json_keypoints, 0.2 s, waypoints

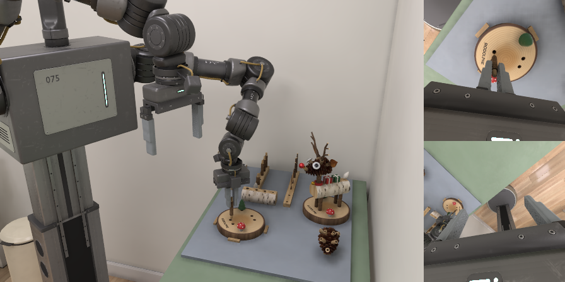R 527 4 1352, 0 0 -100, 0 -100 0, 110. L 332 381 958, 0 0 -100, 46 89 0, 11. Base. Camera 1122 -469 1662, -66 64 -38, 70 71 -2
{"right": {"points": [527.5, 3.9, 1472.4, 527.4, 68.9, 1352.4, 527.4, -61.1, 1352.4]}, "left": {"points": [331.8, 380.6, 1078.0, 339.5, 394.3, 958.0, 325.0, 366.7, 958.0]}, "base": [0.0, 0.0, 0.000]}

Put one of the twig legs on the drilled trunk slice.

{"right": {"points": [527.3, 4.3, 1472.5, 527.3, 69.2, 1352.5, 527.3, -60.8, 1352.5]}, "left": {"points": [327.6, 381.9, 1075.8, 334.5, 394.1, 955.8, 321.5, 369.4, 955.8]}, "base": [0.1, 0.0, 0.000]}
